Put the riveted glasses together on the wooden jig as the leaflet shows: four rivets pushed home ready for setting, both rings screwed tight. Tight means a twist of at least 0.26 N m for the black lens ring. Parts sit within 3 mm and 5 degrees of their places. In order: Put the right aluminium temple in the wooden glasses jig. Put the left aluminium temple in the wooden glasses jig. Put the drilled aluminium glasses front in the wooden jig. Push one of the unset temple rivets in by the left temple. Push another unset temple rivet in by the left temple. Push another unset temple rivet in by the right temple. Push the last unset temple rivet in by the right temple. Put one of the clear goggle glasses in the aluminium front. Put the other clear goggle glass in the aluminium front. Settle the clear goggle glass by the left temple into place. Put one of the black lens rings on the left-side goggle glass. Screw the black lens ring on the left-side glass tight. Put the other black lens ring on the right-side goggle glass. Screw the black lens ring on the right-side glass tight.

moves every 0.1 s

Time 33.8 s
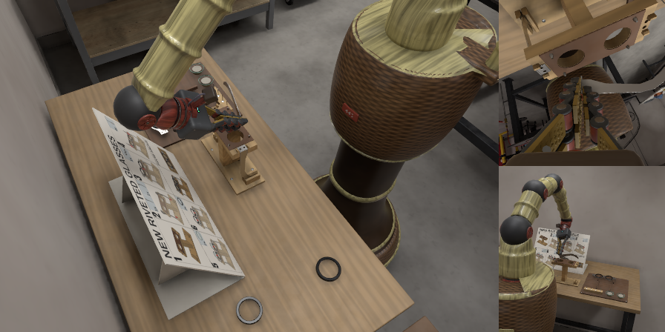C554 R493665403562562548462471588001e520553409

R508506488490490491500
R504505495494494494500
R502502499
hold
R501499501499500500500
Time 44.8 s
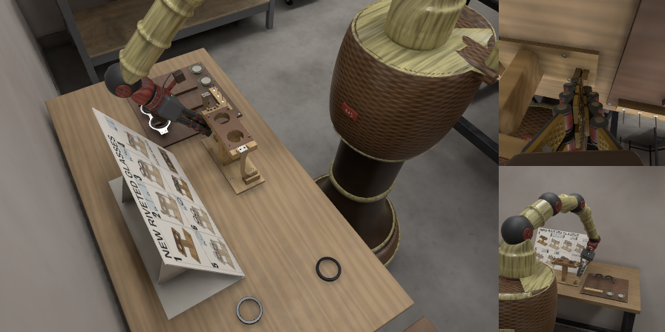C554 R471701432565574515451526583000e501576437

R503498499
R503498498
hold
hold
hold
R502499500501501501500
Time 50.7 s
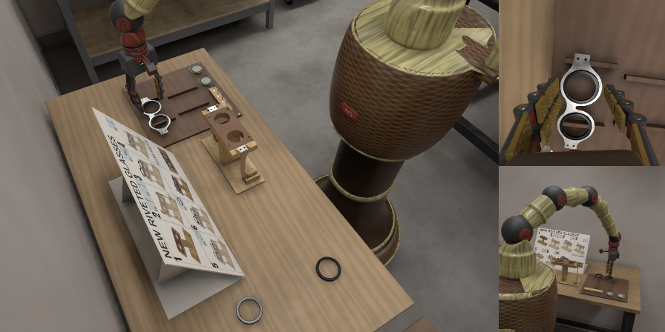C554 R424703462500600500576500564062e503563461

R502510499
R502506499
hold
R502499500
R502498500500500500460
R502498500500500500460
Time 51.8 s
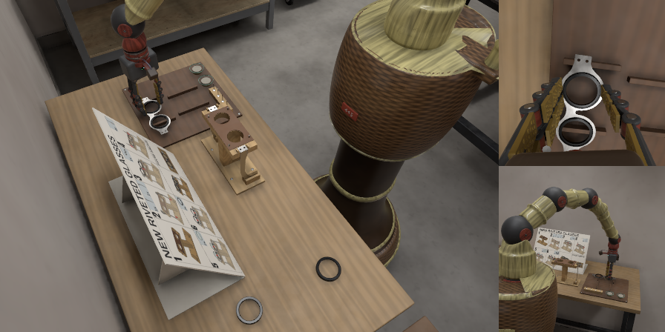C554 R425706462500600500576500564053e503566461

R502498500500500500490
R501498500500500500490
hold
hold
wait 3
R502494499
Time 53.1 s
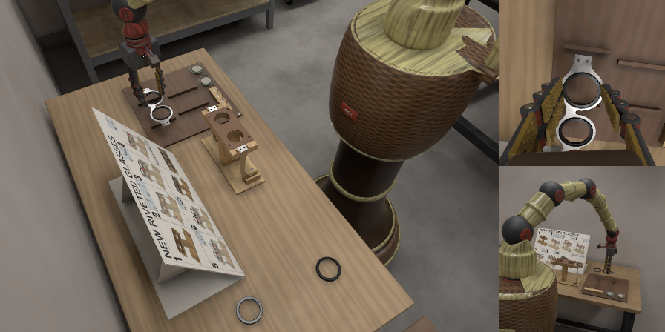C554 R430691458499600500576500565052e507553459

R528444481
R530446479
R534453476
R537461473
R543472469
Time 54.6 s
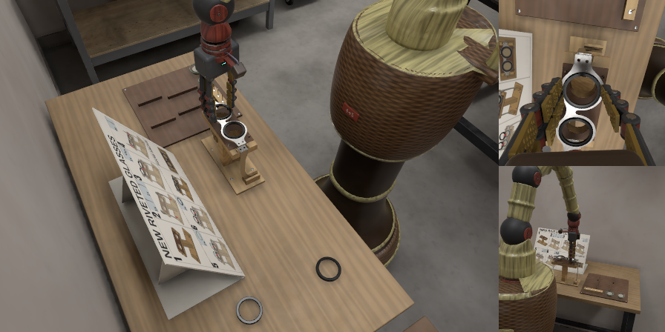C554 R483669421500600501576499564052e542516439

hold
hold
hold
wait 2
R500499501
hold
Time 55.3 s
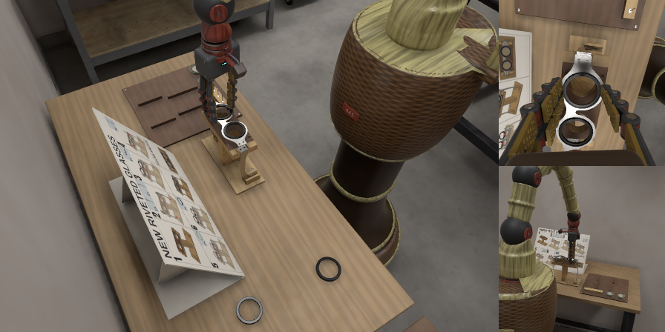C554 R483669421500600500576499564052e542516439

hold
hold
R502500500
R502502500
R502504500
R502506500
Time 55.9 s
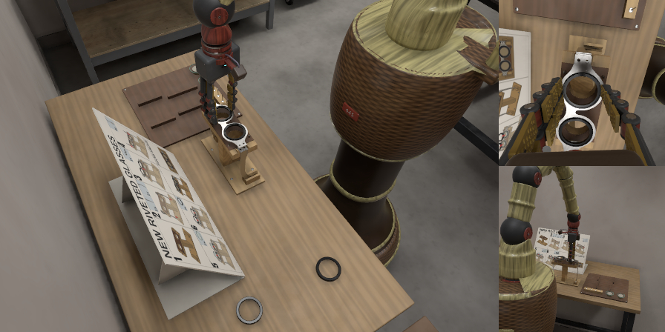C554 R483671421501600500576499564052e542517439

R502507501500499501500
R502507501
R501505501
R501503500
hold
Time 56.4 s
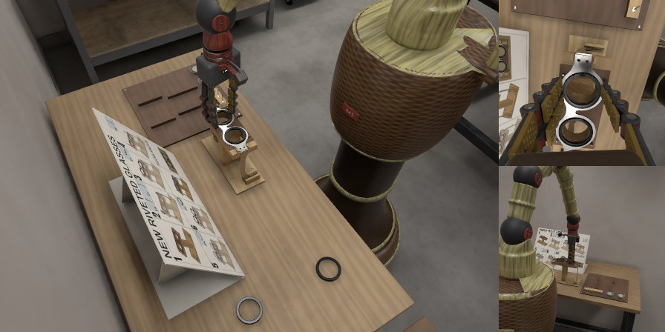C554 R483674421500600500576500565052e540519438

hold
R501499501500500500511
hold
hold
R502499500
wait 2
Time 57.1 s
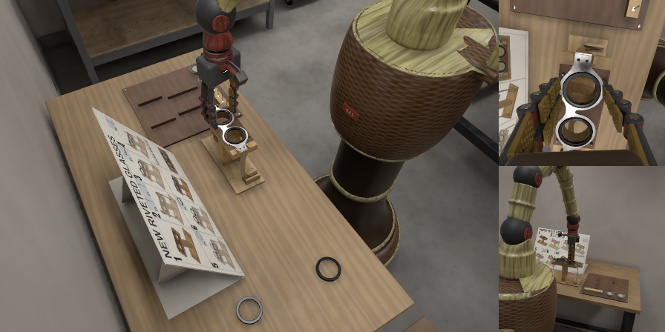C554 R483675421500600500576500565061e540519438

hold
R501499501
R501498501
R501495501
R501491503500499500460
R501486512500496500460
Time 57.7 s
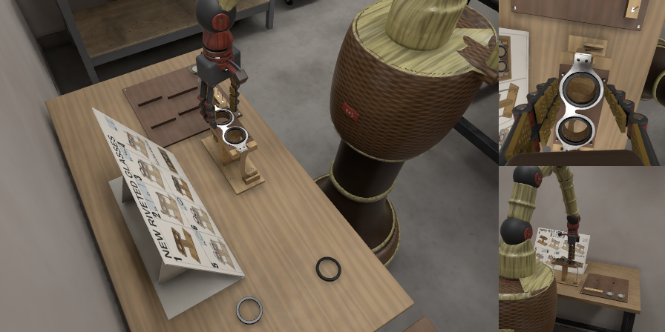C554 R483673421500600500576500565064e541518439

R501483524500491500460
R500484540500484500500
R501489552500479500500
R500499555501476500460
R500511551501476500463
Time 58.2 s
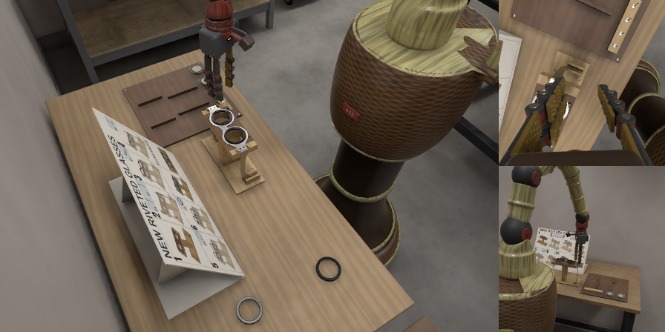C554 R483668441500600499554501584041e543513450

R500526543501475500500
R501536536501475500500
R502544527502477500500
R501545520501479501500
R502540514501483501500
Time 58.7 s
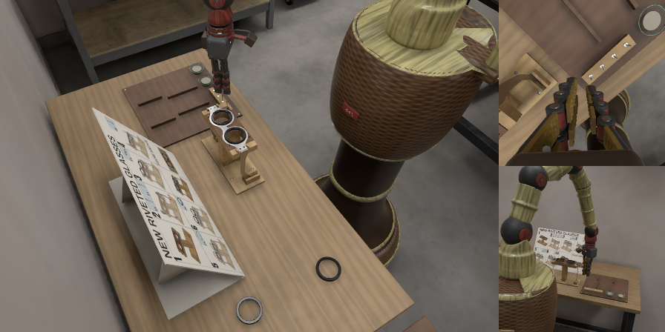C554 R483687458501600499515500599012e532525459

R502531511501486501500
R502521507501491501500
R502513504501494501500
R501505501
hold
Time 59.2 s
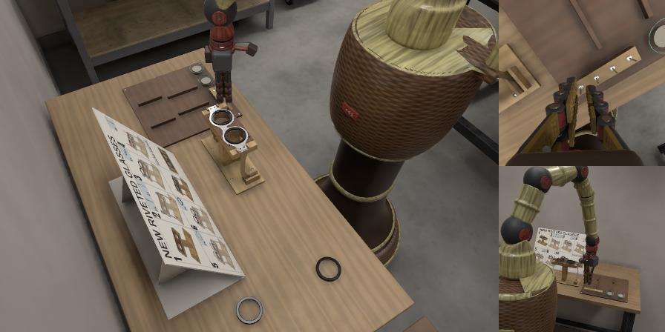C554 R483697462500600500500500600012e526533461

hold
hold
Re491500501
hold
hold
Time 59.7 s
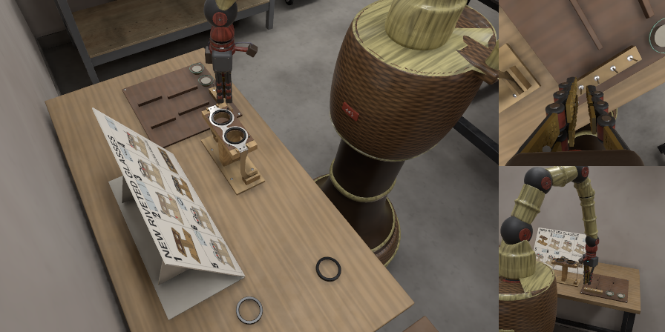C554 R483698461500600500500500600012e525532461

R501501500
R501504499
R502508499
R501510499
R502509499
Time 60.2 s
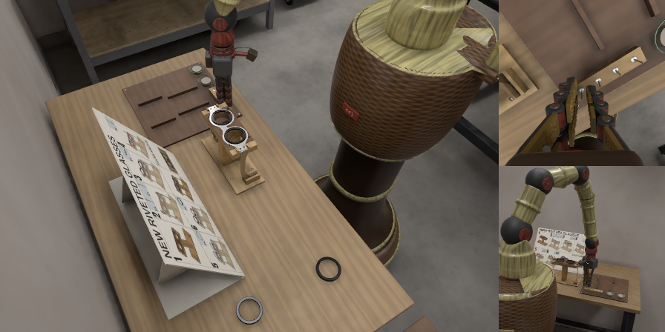C554 R483702461500600501500499600012e524535461

R501506500
R502502500
hold
hold
R501498500499500500488
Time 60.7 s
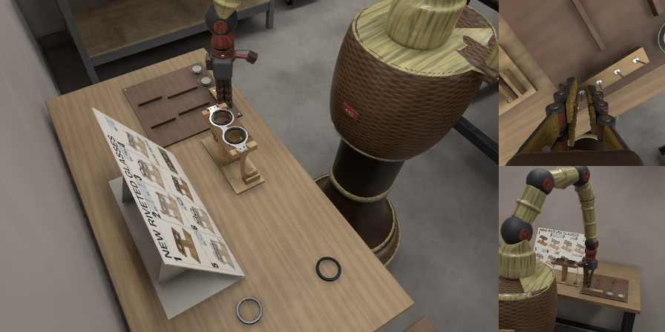C554 R483703461500600500500500600012e523537460

hold
R501499500500500500500
hold
hold
hold
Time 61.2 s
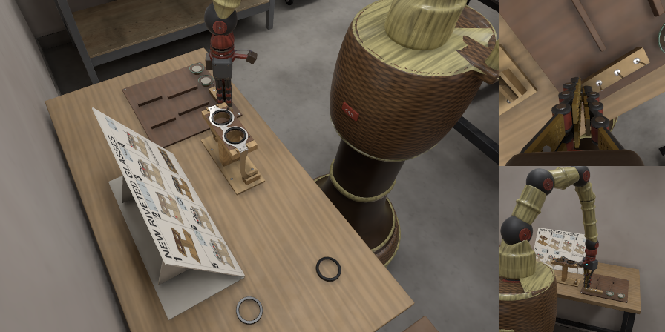C554 R483703461500600500500500600002e523537461

hold
hold
hold
hold
hold
hold
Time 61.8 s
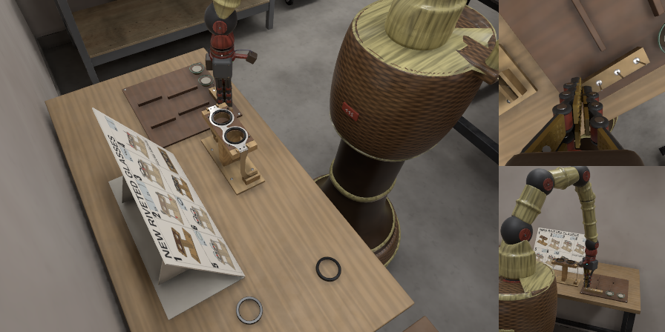C554 R483703461500600500500500600001e523537461

R502495499
R502490499
R501481498
R500472497
R499458492
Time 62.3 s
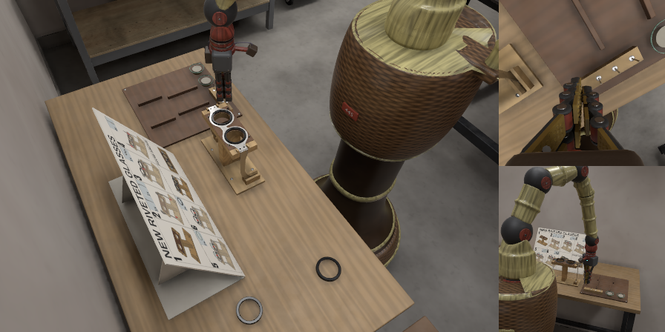C554 R483695460500600500500500600001e526532460

R499446487
R497441482
R497444478
R494453472
R494464466
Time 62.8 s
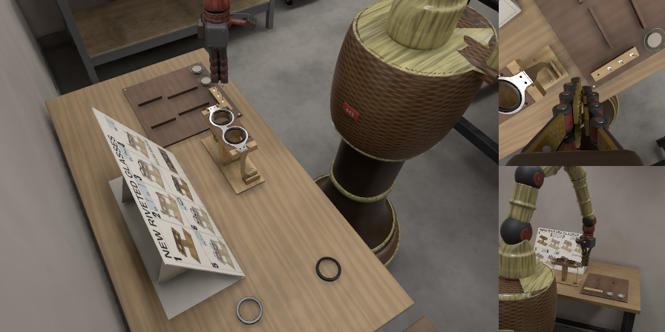C554 R480669449499600501500499600001e540515455

R493478463
R492488462
R494497465
R495502470
R498505480
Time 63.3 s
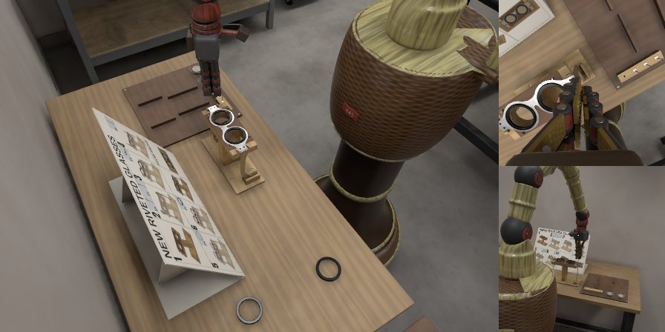C554 R477666432500600501500499600001e541514446

R498504488
hold
R501500499
hold
hold
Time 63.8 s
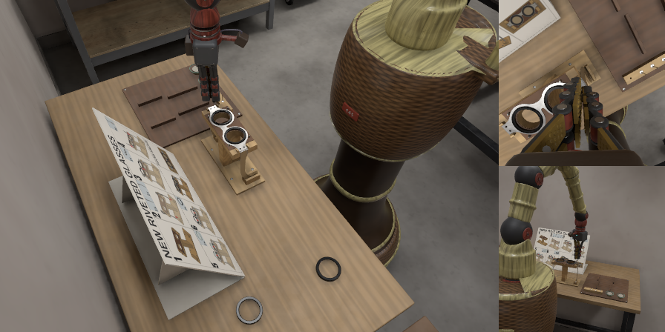C554 R476667430500600500500500600001e540515444

R501499500
R502500500
R502502500
R502504500
R501504500
R501503500
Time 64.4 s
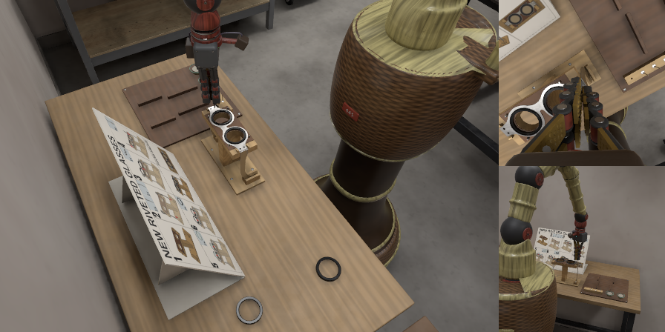C554 R476669430500600500500500600001e539517444

R501502500
R502501500
R502500500
hold
hold
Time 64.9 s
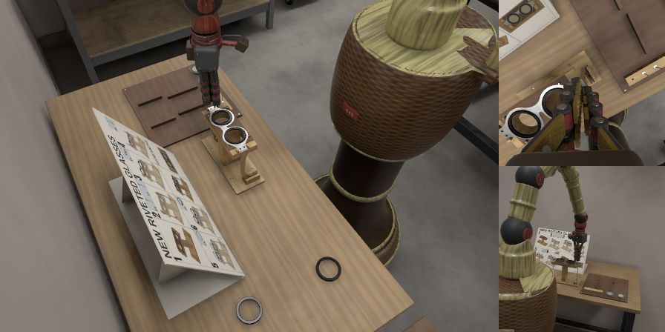C554 R477671430500600500500500600001e538517444

R501499500
R501500500
R501502500
R501503500
R501503501
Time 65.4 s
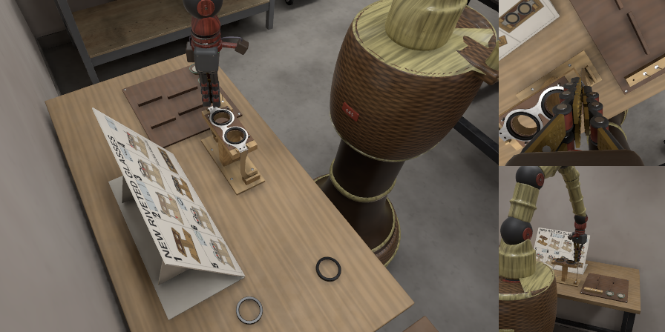C554 R476672430500600500500500600001e537518444

R501502501
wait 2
R501499500
R501499500500500500510
R501499500500500500506
hold
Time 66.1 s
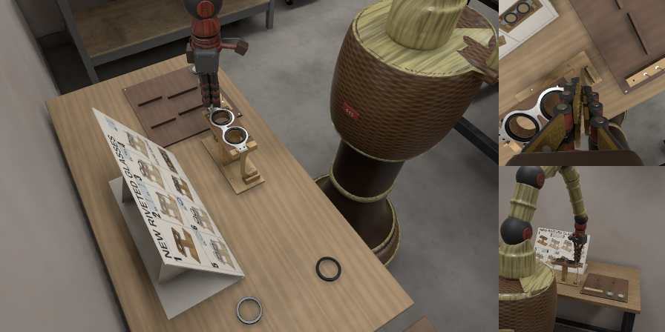C554 R476673430500600500500500600001e537519444

hold
hold
hold
hold
R502495500
R502491500
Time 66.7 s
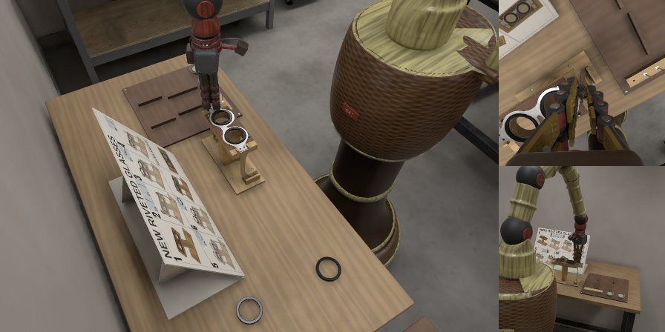C554 R476673430500600500500500600012e537518444

R502483501
R502477505
R502474517
R504477530
R504488542
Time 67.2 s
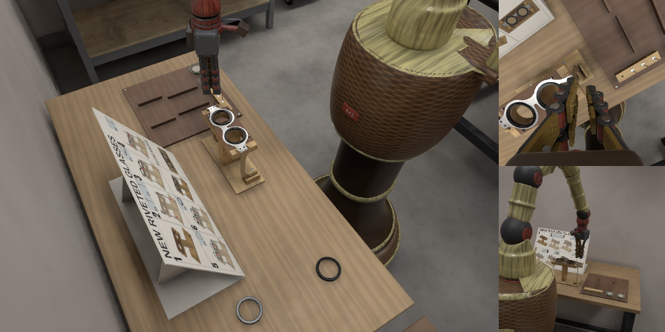C554 R477663436500600500500500600012e543512448

R504502548
R504517548
R504527543
R504537535
R503544528e470527514
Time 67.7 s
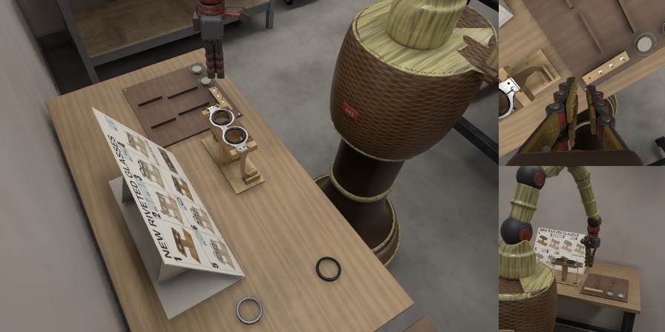C554 R478672458500600499500501600012e538517459

R504548521e469532511
R503547516e472532509
R503540512e477530507
R502530509
R502519506
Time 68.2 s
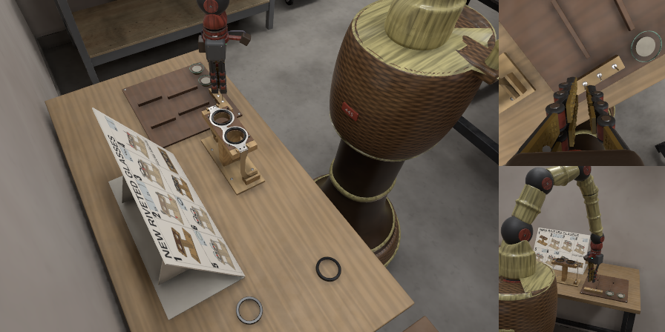C554 R479694467501600500500500600012e525531464

R502512504
hold
hold
hold
R502499500
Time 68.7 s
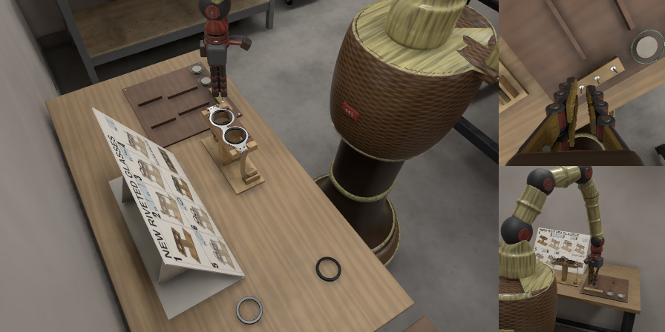C554 R479697468500600500500500600012e524533465

hold
hold
R501501499
R502504499
R502508499
